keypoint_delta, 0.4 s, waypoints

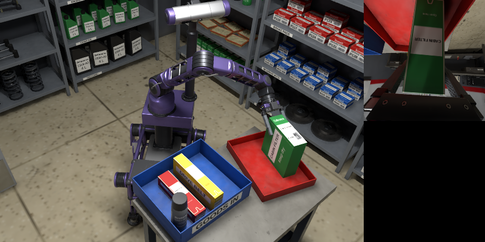R 485 1134 1190, 30 59 -75, 93 0 37, 80. Camera 1306, 2 67 74, 100 -2 0

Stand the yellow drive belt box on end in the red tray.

R477468560488520515497519515
